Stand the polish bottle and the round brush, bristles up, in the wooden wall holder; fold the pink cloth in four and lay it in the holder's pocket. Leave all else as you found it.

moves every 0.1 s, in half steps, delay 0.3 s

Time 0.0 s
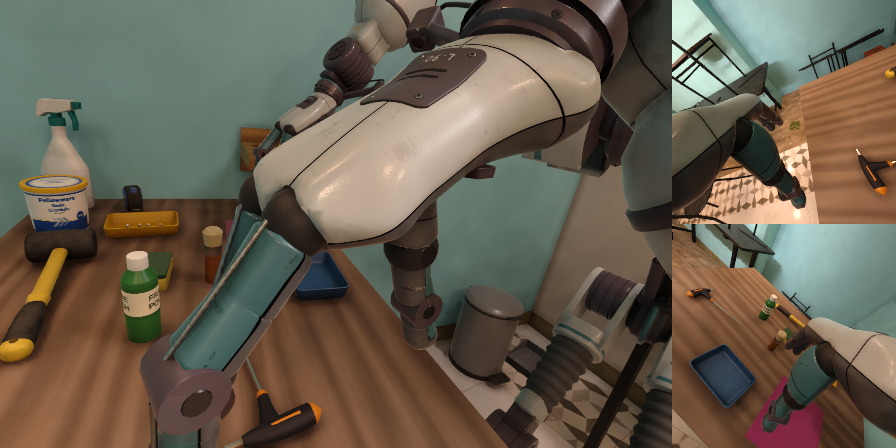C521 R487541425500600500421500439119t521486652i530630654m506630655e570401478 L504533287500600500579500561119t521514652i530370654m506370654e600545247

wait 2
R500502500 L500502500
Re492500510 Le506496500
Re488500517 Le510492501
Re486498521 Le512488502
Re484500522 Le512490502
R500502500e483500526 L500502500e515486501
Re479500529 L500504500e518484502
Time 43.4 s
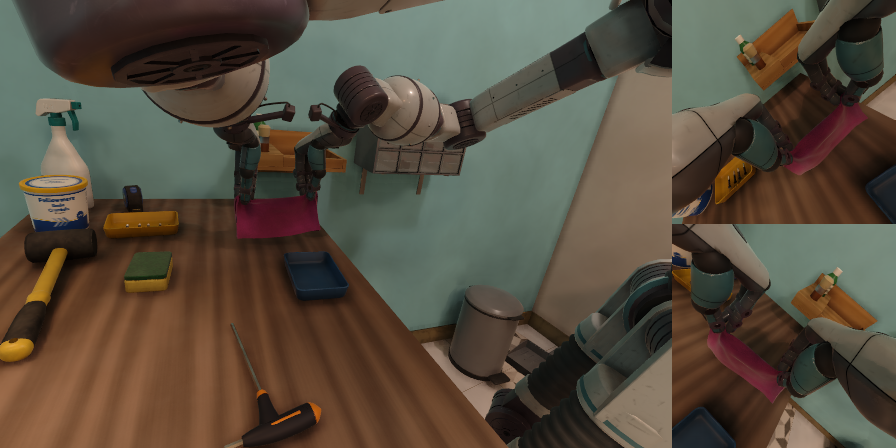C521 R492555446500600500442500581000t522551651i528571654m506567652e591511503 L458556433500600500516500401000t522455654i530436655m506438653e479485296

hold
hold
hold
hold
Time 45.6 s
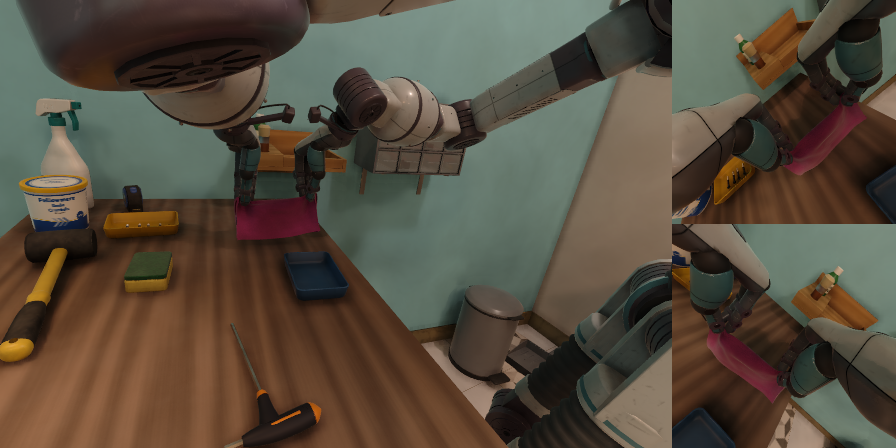C521 R492557447500600500442500581000t522551651i528571654m506567652e592512503 L458558434500600500516500401000t522455654i530436655m506438653e479486298

R482548547e516498510 L480546546e497518552
R481544548 L479544548
R481542548 L481542548
R482540547 L482540547
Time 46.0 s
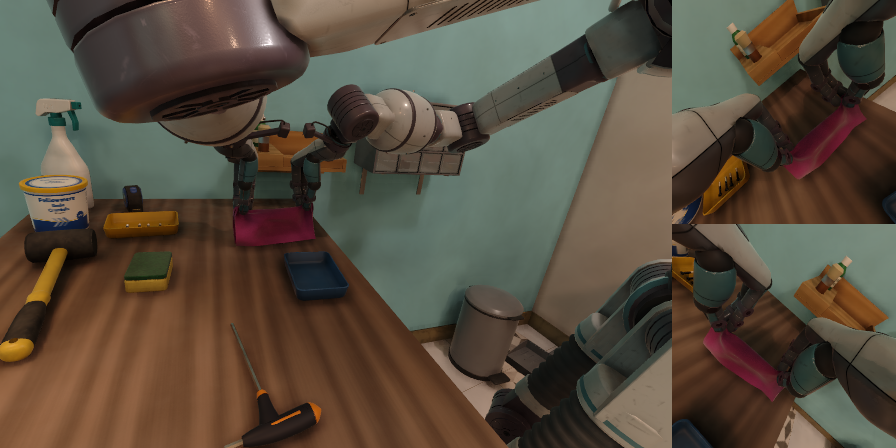C521 R489566454501600500442501581000t522551651i528571654m506567652e595513504 L455567441501600500516500401000t522455654i530436655m506438653e478490308

R482536547 L480534546
R482530547 L480528546
R482522547e506492508 L482522545
R484518545 L483518543
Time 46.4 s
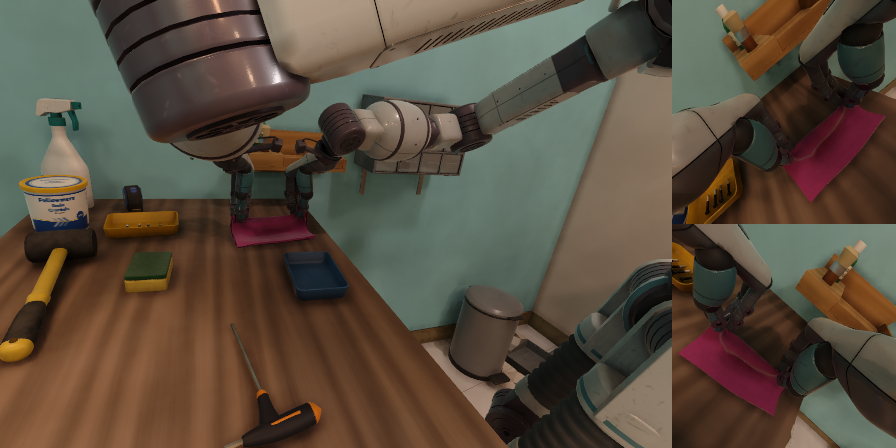C521 R485574464501600499442501581000t522551651i528571654m506567652e598513505 L451575451501600500516499401000t522455654i530436655m506438653e479495319

R486514540 L484514539
R489514532 L486512533
R490508524 L490508524
R492504516 L493504514
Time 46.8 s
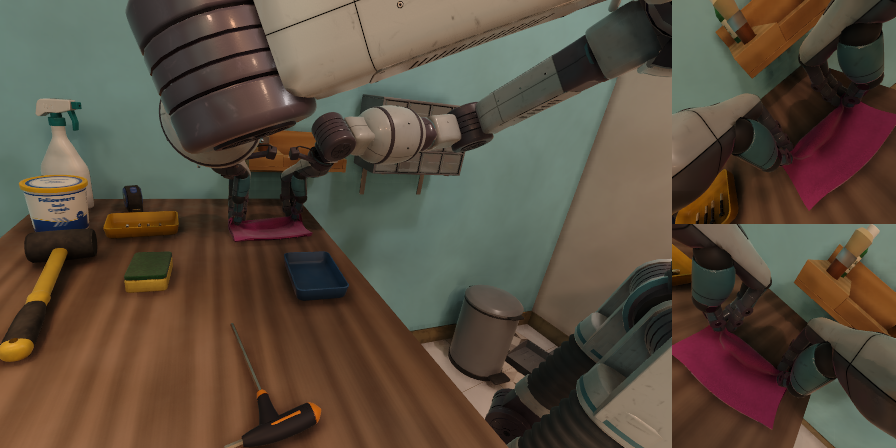C521 R481579473501600499442501581000t522551651i528571654m506567652e598512506 L447580460501600500516500401000t522455654i530436655m506438653e479497330

L495502507
hold
hold
hold
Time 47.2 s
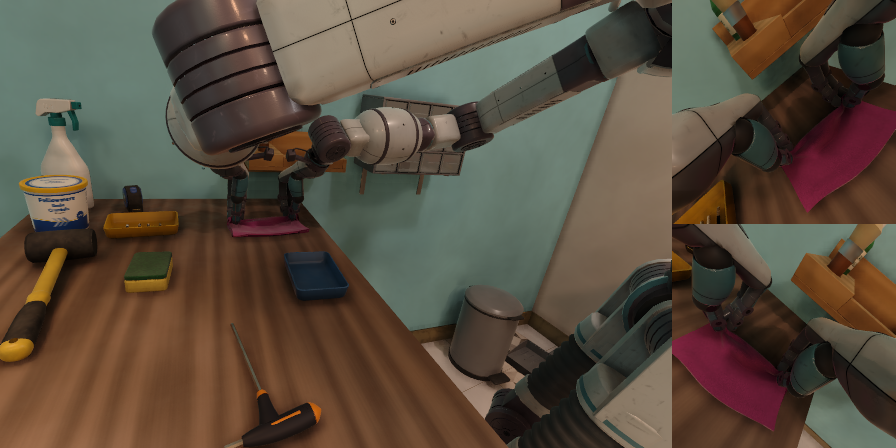C521 R479580478500600499442501581000t522551651i528571654m506567652e598512507 L445581465500600500516500401000t522455654i530436655m506438653e480498334

hold
Rt503522490i501482493m500495498 Lt504466486i498522491m501505497
Rt501505497i502496497m500506500 Lt502486494i499504497m500493500
Rt500484501i502511500m500516501 Lt500509499i499483500m500479502
Rt499477502i501517501m500520502 Lt499518499i499476499m500480501
Rt499474503i500518502m500517502 Lt500522500i499476499m500482501
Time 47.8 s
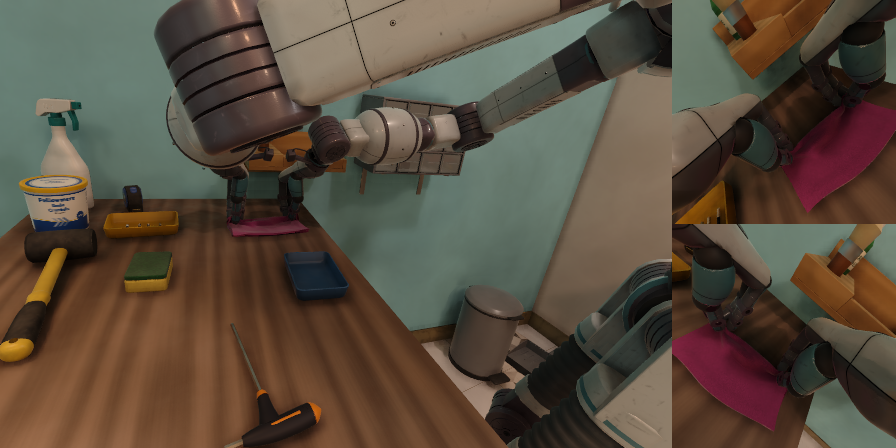C521 R479580477500600499442501581000t522551651i528571654m506567653e599512507 L445581465500600500516500401000t522455654i531437655m506438653e480498334

Rt499486502i500509501m500508501 Lt500513500i500487499m500490500
Rt500496500i500502500m500502500 Lt500504500i500496500
Rt500501500 Lt500499500i500501500
hold
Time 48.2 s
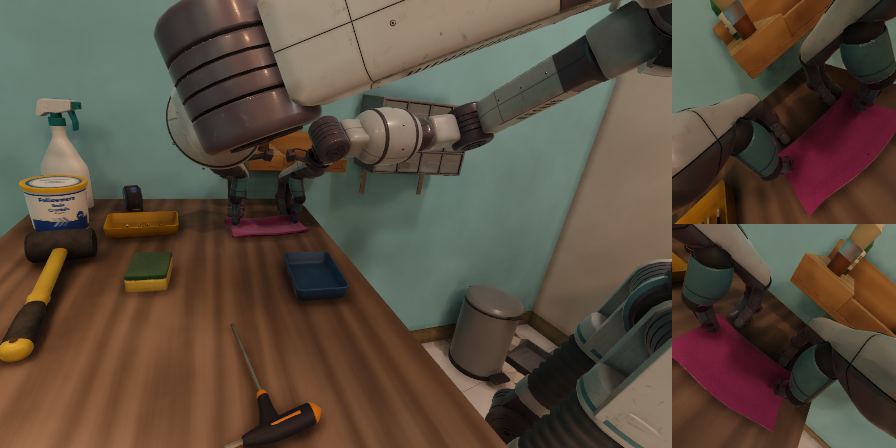C521 R479580477500600499442501581040t522528653i530589655m506588654e599512507 L445581465500600500516500401038t521472653i530412654m506415654e480498334

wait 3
R500498500 L500498500
hold
R500494500 L501494498
R500490500 L501492496
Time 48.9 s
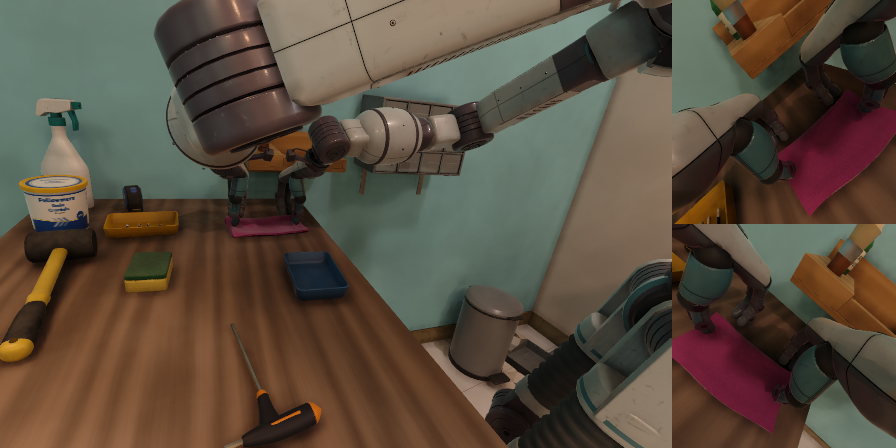C521 R479580477500600499442501581041t522527653i530589655m506589654e599512507 L445581465500600500516500401040t521472653i530412654m506412654e480498334

R502480501 L502482494
R504468501 L505472493500498500500e491482484
R515460501500498500500e509480518 L507464492500494500500e490478480
R531456502e522478527 L510466491500486500500
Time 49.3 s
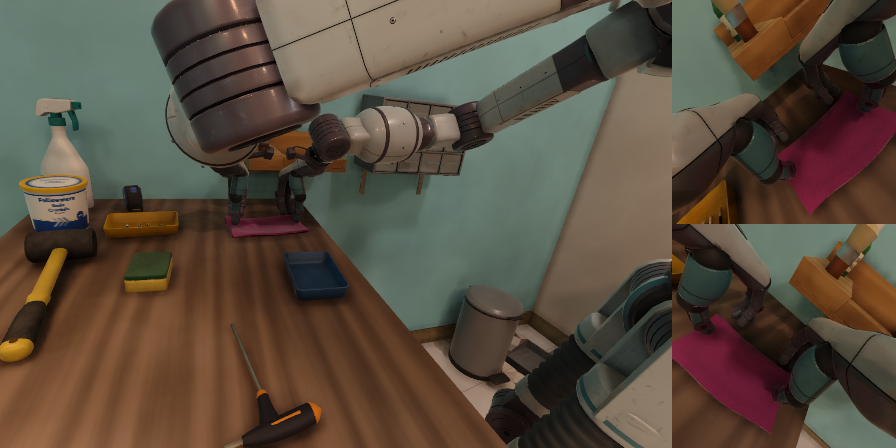C521 R479578477500600499442501581041t522527653i530589655m506589654e599511507 L445579464500600500516500401040t521472653i530412654m506412654e480498333

R557462505500496500500e546480533 L513474492500478500500
R583472504501494498500e569484539 L515486493500470500500
R602474506500492500500e587482543 L516488497500466500500
R610476507500490500500e597480544 L517492500500462500500
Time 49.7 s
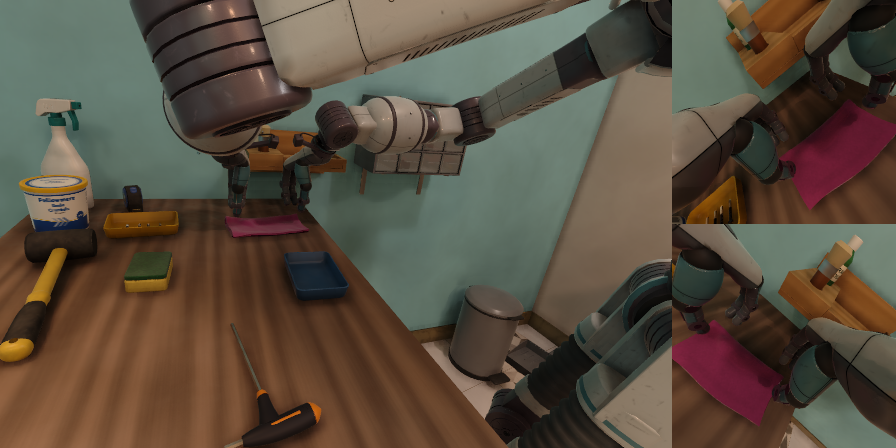C521 R485570478500600500441500580041t522527653i530589655m506589654e604508512 L447573462500600500525500403040t521472653i530412654m506412654e478494328

R614480508501490498500e602476542 L517496500500460500500
R614480506501490498500e601472537 L515494499500460500500
R614480506499490497500e605466532 L516492497499462502500
R614480506499490497500e607462529 L518496496499462502500
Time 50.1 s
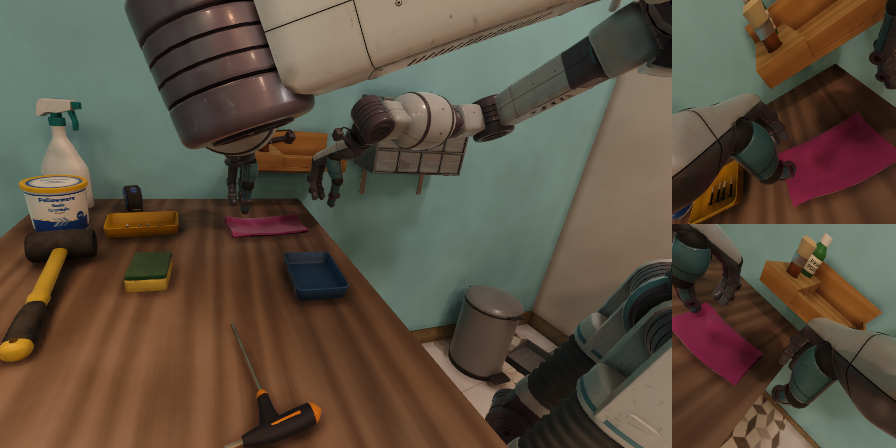C521 R507565479499600501435499576041t522527653i530589655m506589654e623504521 L450571462500600500550500413040t521472653i530412654m506412654e479497326

R608480506499492497500e602460523 L517496500499460502500
R597484506499492497500e593460518 L517496500498460499500
R576488505e574466513 L517498500498462499500
R552492503500496500500 L516496497497462501500
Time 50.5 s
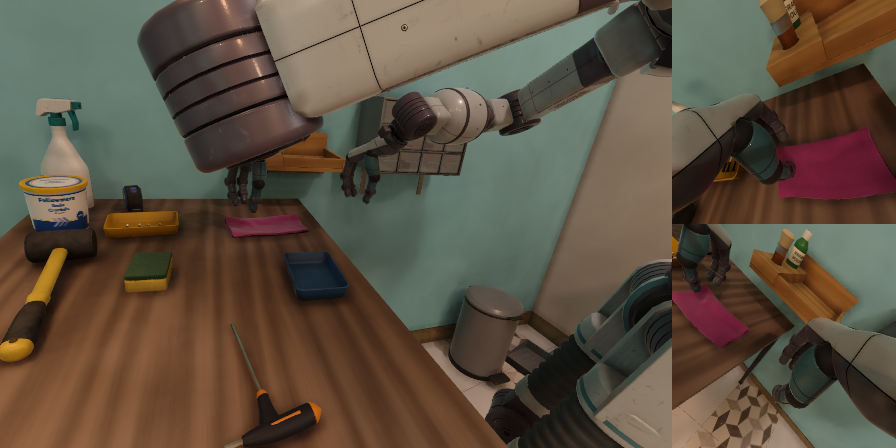C521 R530560480499600501431499572041t522527653i530589655m506589654e644496527 L453570461500600501572501430040t521472653i530412654m506412654e481501327

R527496501 L518500498497460501500
R510498501 L517500500500460500500
L516504501500462500500
L516506501497462501500
